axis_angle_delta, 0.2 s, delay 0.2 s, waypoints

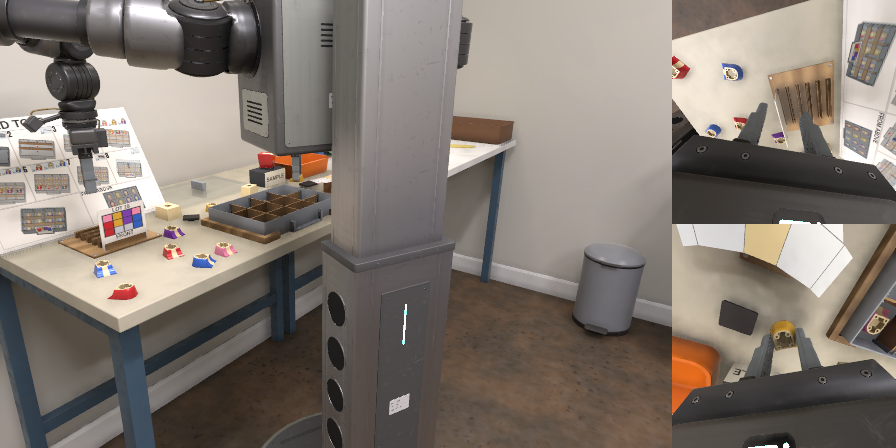R 585 -156 55, 1 -1 -100, -84 54 -1, 31. L 350 435 151, 0 0 -100, 100 -1 0, 46. Base. Camera -782 494 425, 82 -47 -33, -50 -87 1

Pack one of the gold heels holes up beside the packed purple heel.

right position: -2.1 -7.7 4.3; rotation: 0.01 0.00 1.00 13.6; gripper: 2.6
left position: -0.1 0.0 0.0; rotation: 0.88 -0.10 -0.46 0.4
